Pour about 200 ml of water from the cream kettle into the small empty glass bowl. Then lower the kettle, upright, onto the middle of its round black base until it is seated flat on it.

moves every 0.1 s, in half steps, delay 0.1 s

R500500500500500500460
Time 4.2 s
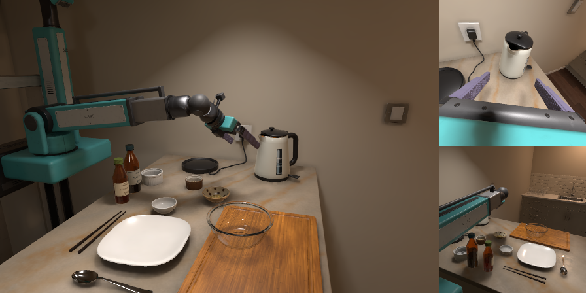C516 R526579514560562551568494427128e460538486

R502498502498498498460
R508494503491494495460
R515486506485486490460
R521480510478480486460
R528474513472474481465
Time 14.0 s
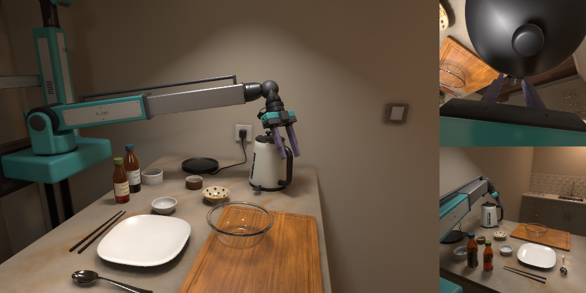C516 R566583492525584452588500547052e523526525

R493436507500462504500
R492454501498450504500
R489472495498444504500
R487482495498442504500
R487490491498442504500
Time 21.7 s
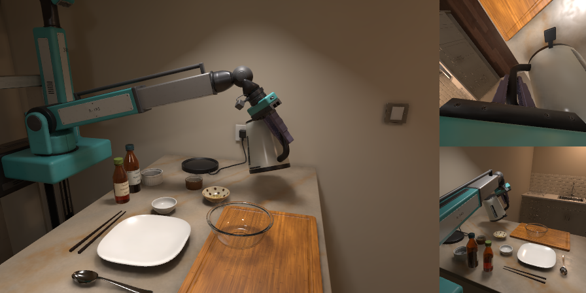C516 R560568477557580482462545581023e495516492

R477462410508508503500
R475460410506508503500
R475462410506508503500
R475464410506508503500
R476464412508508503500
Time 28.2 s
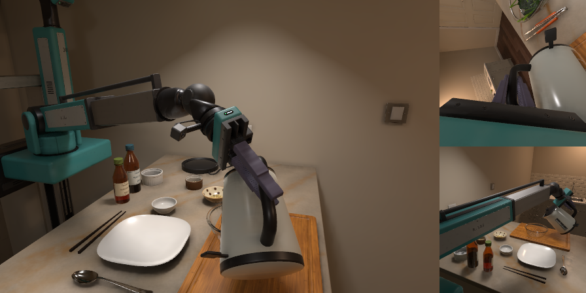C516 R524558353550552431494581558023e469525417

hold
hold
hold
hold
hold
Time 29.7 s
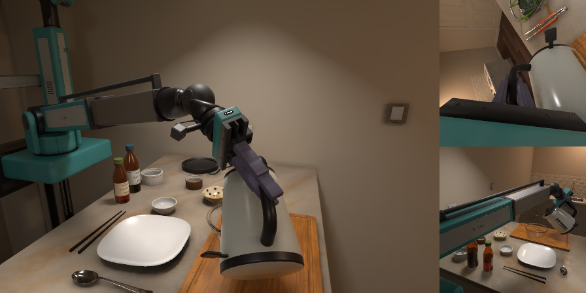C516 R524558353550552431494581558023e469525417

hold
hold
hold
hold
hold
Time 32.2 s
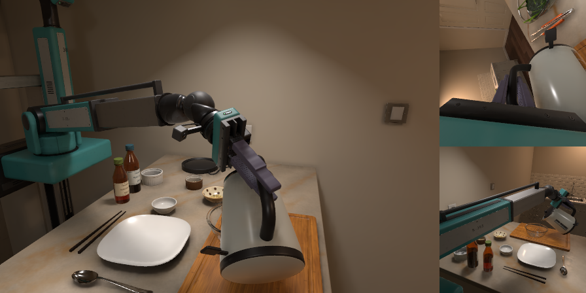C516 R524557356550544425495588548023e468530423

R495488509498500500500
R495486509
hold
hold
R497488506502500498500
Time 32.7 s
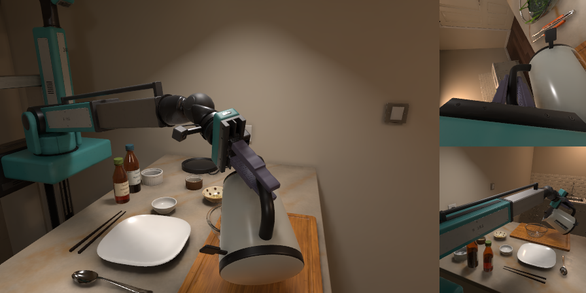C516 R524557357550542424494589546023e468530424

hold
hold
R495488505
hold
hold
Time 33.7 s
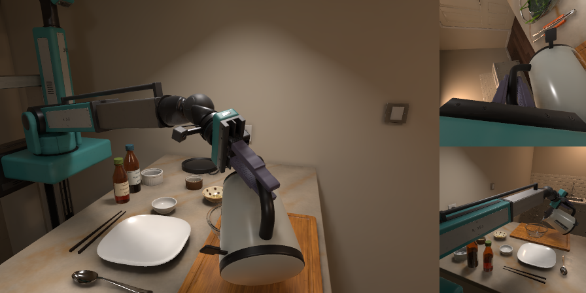C516 R524557357550541424495589545023e468531425

hold
hold
hold
hold
hold
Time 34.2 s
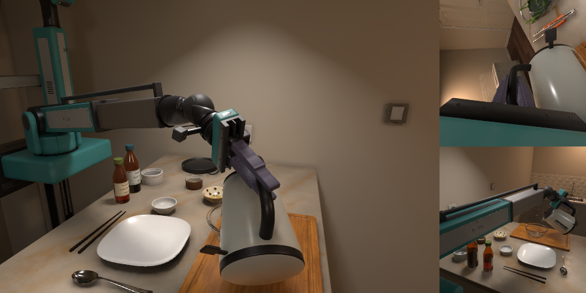C516 R524557357550541424495589545023e468531425

R497488506
hold
hold
hold
hold
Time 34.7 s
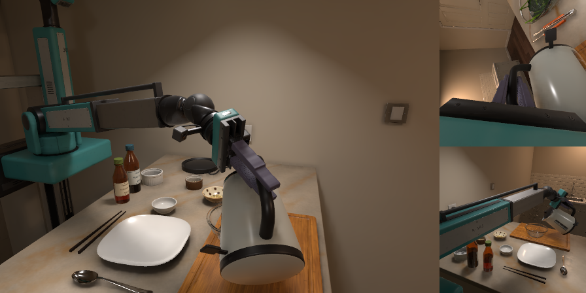C516 R524557357550541424495589545023e468531425

hold
hold
hold
R495488505500500500500
hold
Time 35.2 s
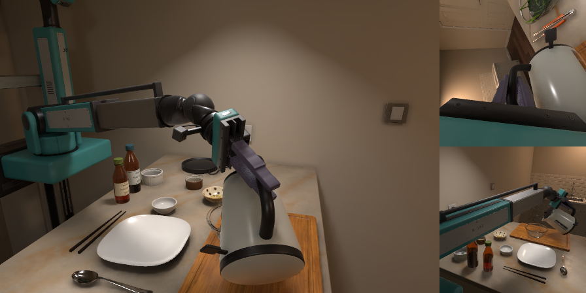C516 R524557357550541424495589545023e468531425

hold
hold
hold
hold
hold
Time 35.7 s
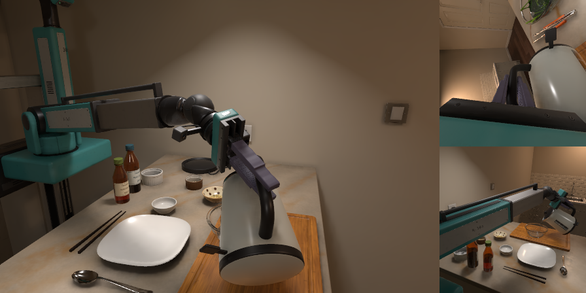C516 R523557357550541424495590544023e468531425

hold
hold
hold
hold
hold
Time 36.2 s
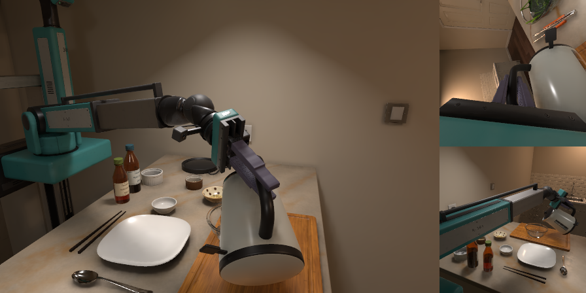C516 R523557357550541424495590544023e468531425

hold
hold
hold
hold
hold
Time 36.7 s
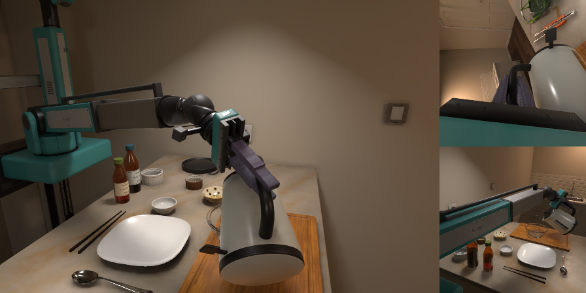C516 R523557357550541424495590544023e468531425

hold
hold
R496490502504500500500
R498492496510500499500
R497492490516500500500
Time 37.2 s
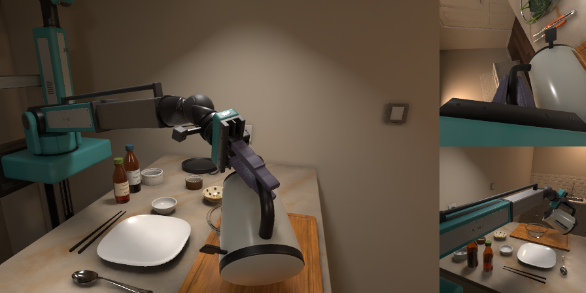C516 R523557357550542424495589545023e468530424

R497494488520500502500
R497496488520500502500
R497498488518500500500
R497496492516500500500
R496492498512500501500
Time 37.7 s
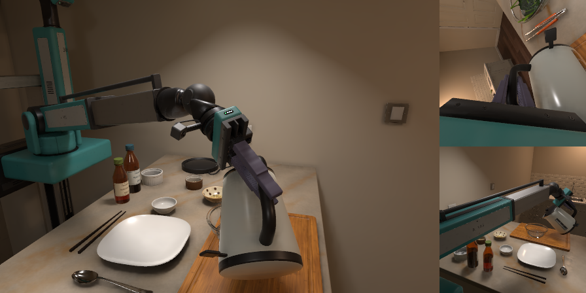C516 R524559352550554432493581559023e469525415

hold
R495490505
hold
hold
hold
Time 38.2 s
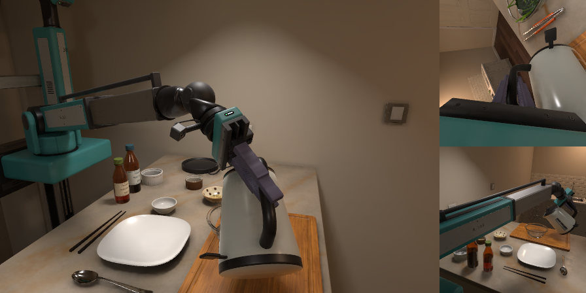C516 R524559352550555433493579560023e469524414

R497488506506500499500
hold
hold
hold
hold
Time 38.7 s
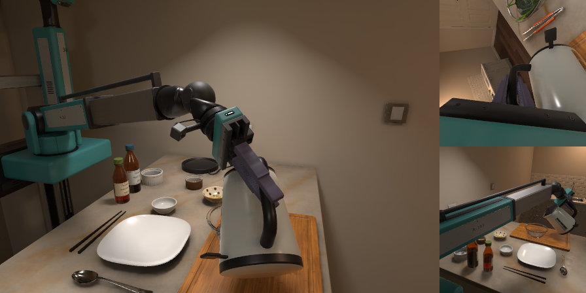C516 R524559352550555433493579561023e469524414

hold
hold
hold
hold
hold
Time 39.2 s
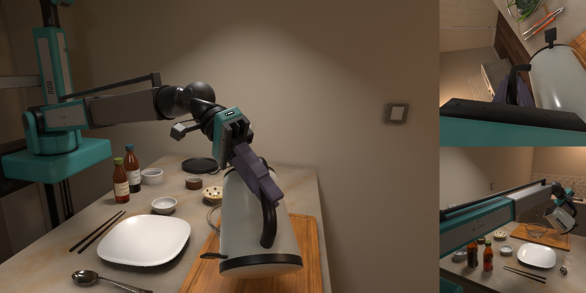C516 R524559352550555433493579561023e469524414

hold
hold
hold
hold
hold
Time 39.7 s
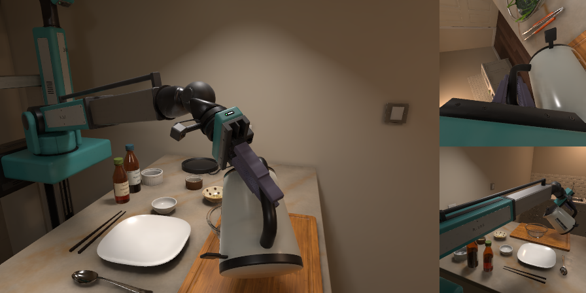C516 R524559352550555433493579561023e469524414

hold
hold
hold
hold
hold
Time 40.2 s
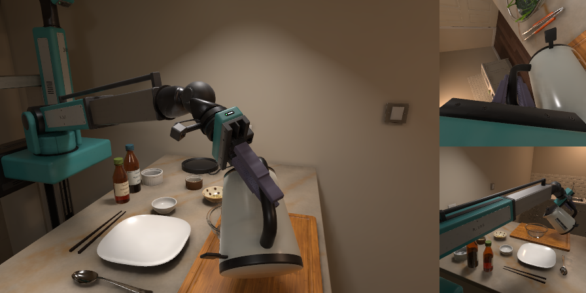C516 R524559352550555433493579561023e469524414

hold
hold
hold
hold
hold
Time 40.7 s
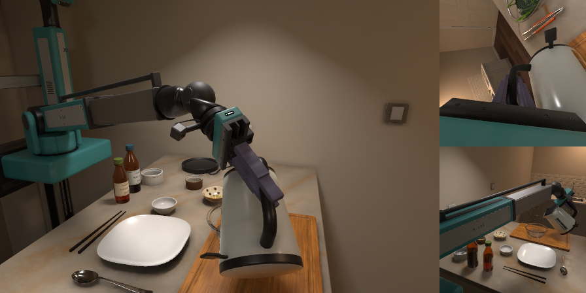C516 R524559352550555433493579561023e469524414

hold
hold
hold
hold
hold
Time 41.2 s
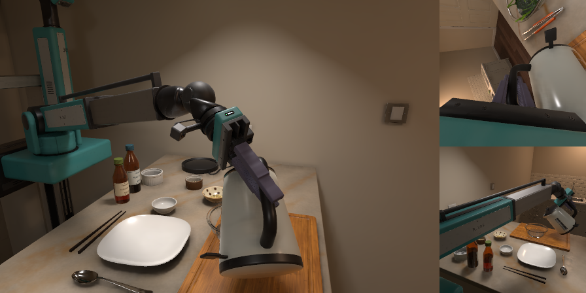C516 R524559352550555433493579561023e469524414

hold
hold
hold
hold
hold
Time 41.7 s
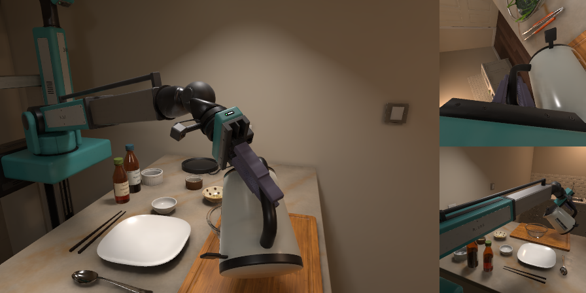C516 R524559352550555433493579561023e469524414

R495488505506500499500
R496490502510500501500
R496494500514500500500
R496498496518500500500
R495502495520502502500
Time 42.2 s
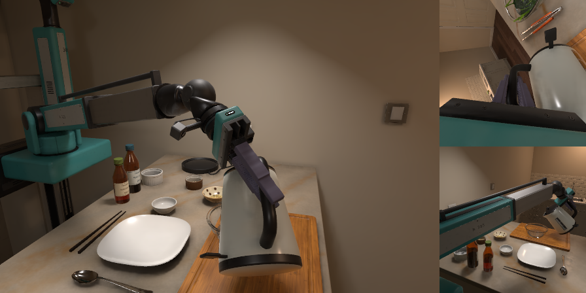C516 R524560351550559436493576565023e470522411

R497506494527502503500
R498506498530500502500
R491482509530494501500
R483452524526490501500
R478422551518486502500
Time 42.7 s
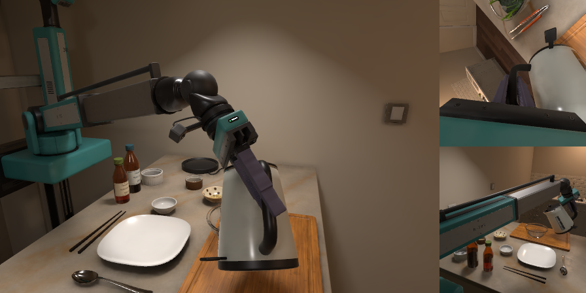C516 R524561350550571451490561578023e469514401

R476410571512482503500
R478418587512480501500
R477432597512482501500
R480450607512484501500
R483462615512484503500
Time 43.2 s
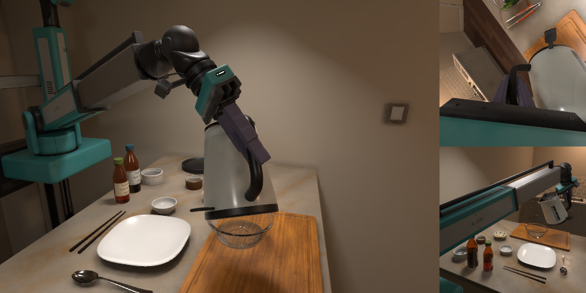C516 R518543370556575464475557579023e460498413

R484474619514484502500
R481482617515484504500
R483490617515486504500
R485494614515486504500
R485500616515486504500
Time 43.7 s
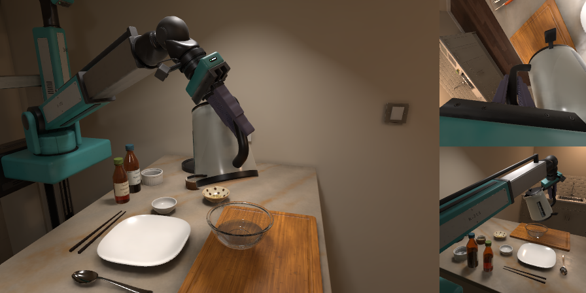C516 R515540400559577476463553577023e454496434

R483504615513488507500
R485504616513488507500
R487506616513488507500
R487508614515488506500
R485510614513488507500
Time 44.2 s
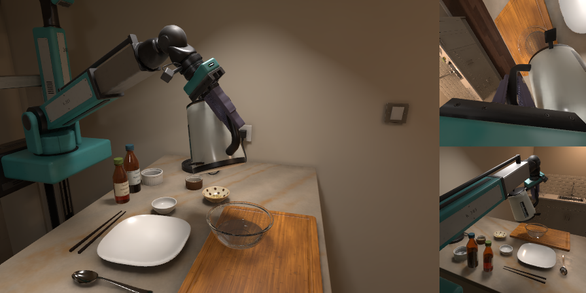C516 R512544431560579485454549574023e450499455

R485510614513488507500
R485512612513488509500
R487512612513488509500
R487512612513488509500
R487512612513488509500
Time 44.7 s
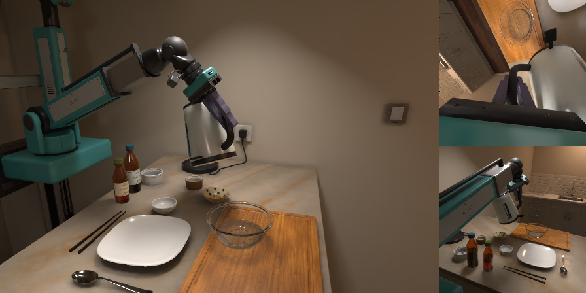C516 R510550460560580494445546570023e446504476

R485514612511488509500
R485514611511488509500
R485514611511488509500
R487514610513488509500
R487514610513488509500
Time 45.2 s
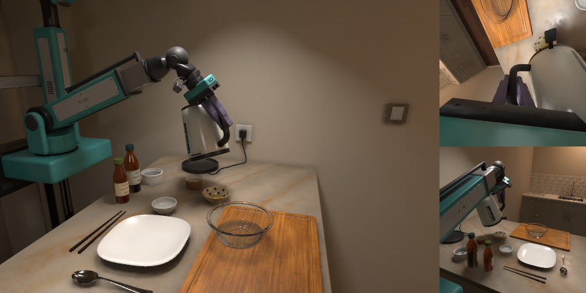C516 R507556490559581502437544564023e443509496

R485514611511488511500
R485516611512488513500
R485518611514488513500
R485518611514488513500
R483518611512488513500
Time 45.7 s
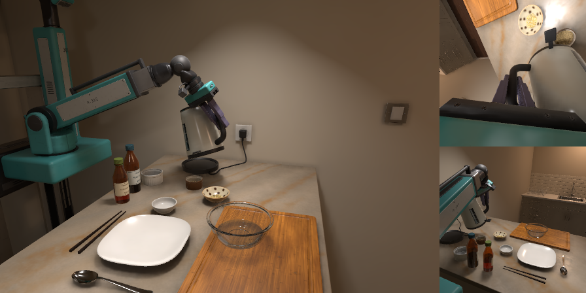C516 R505563519556582510430540559023e442515516

R484518609512488515500
R486520602514488516500
R487522592514490515500
R485522580512492515500
R486522566510492515500
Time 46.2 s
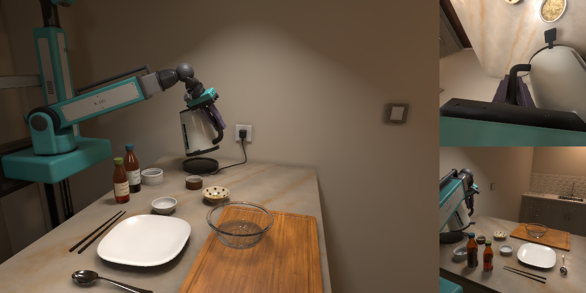C516 R503571547551584519423535553023e443520533

R490522550510494513500
R492522535509496511500
R491518523510498513500
R492510515510498513500
hold
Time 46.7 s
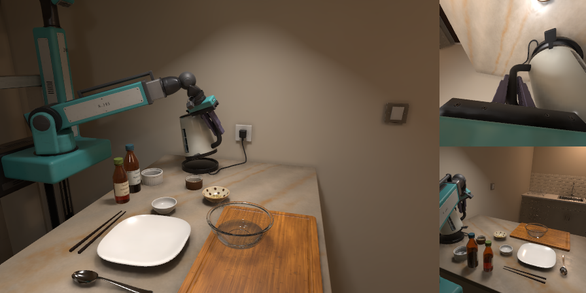C516 R501580558547585522420532550023e444526538

R494492501
hold
R492490501508500513500
R492490501508500515500
hold
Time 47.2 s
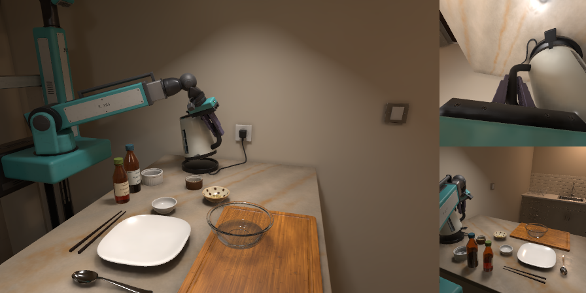C516 R501580558546586523419530550023e445526538

R494490499508500513500
hold
hold
R494490501507502511500
hold
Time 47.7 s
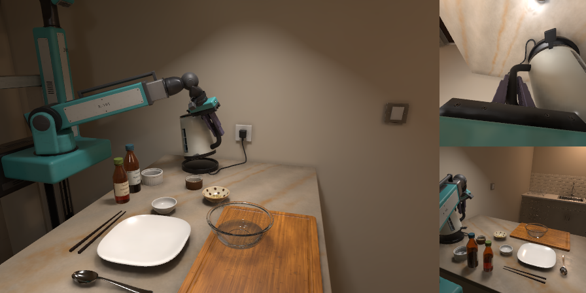C516 R501580558544587523418528550023e446526538

R494494501509500511500
R494502503509498511500
R496508504
R496514504507498511500
R495514505
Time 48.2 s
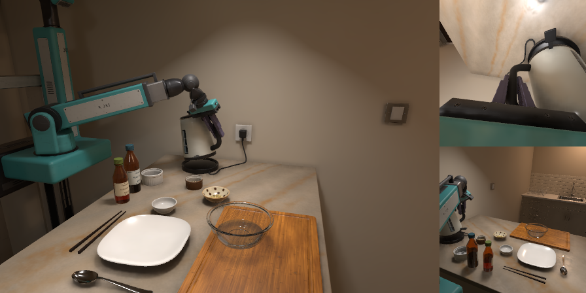C516 R502583559544587524418528550023e447529538

R492514501
R494512499510500513500
R500508496510500517500
R504510496512500521500
R505516493515500522500
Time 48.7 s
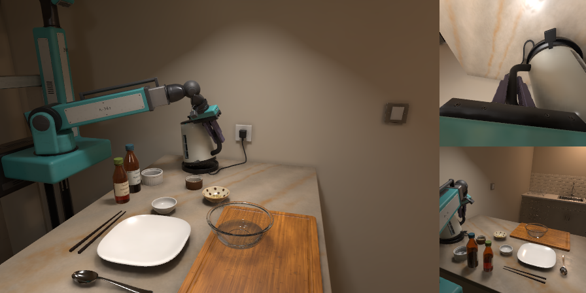C516 R502589558540588526417524550023e450533537

R505518493515500524500
R505516491515500522500
R503512494514500520500
R500508496512500519500
R498502498508502515500
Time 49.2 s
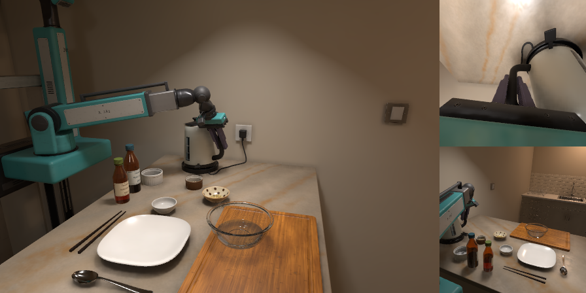C516 R505596557531589533414511550023e459537532

R498502498508502515500
R498500498508500513500
R498496498507500511500
hold
R494490499
